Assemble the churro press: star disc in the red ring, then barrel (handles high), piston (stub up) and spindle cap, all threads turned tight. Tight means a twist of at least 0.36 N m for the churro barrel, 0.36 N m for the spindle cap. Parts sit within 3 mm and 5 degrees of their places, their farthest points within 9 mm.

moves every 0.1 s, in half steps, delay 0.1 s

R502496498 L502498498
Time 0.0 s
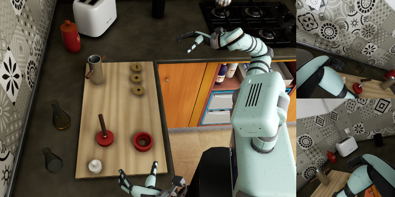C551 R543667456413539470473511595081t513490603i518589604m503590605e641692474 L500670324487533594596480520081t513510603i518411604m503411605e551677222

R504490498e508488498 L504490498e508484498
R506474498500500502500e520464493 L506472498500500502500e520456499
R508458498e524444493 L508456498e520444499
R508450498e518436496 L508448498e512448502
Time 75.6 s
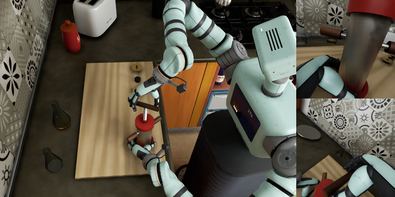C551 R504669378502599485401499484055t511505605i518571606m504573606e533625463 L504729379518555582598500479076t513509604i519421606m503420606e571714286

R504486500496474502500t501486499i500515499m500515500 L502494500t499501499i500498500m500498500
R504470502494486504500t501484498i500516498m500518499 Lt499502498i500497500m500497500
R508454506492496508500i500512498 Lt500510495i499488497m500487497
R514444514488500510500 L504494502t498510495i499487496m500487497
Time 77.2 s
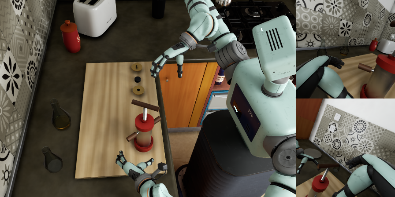C551 R523654401483590459408471473081t513489603i518589604m503590605e553633499 L498705350518554582598500479081t513517600i517405601m503405602e575698272

hold
hold
hold
R504496500
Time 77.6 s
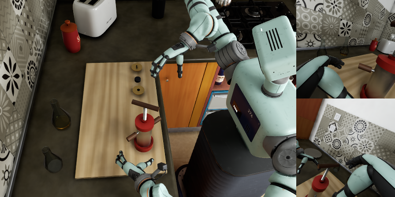C551 R523654401483590459408471473081t513489603i518589604m503590605e553633499 L498705350518554582598500479081t513517600i517405601m503405602e575698272

L502498502
hold
hold
hold
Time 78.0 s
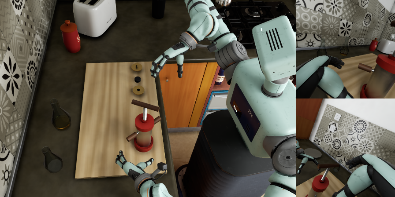C551 R523654400483590459408471473081t513489603i518589604m503590605e553633499 L498706350518554582598500479081t513517600i517405601m503405602e575698272

done
